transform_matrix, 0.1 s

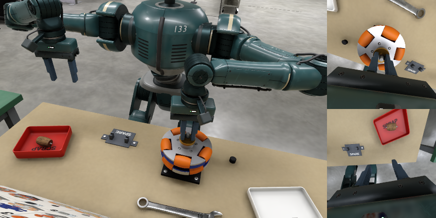R 326 -263 1021, 0 0 -100, 17 -99 0, 58. L 381 152 934, 0 0 -100, 19 -98 0, 18. Base. Camera 837 174 1369, -78 -17 -61, -25 97 5
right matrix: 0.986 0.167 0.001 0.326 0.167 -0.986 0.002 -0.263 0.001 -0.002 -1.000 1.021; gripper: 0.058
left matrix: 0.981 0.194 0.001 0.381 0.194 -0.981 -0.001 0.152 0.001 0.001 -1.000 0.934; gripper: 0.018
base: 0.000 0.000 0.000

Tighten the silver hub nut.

left matrix: 0.988 0.156 0.000 0.381 0.156 -0.988 -0.001 0.152 0.000 0.001 -1.000 0.933; gripper: 0.000
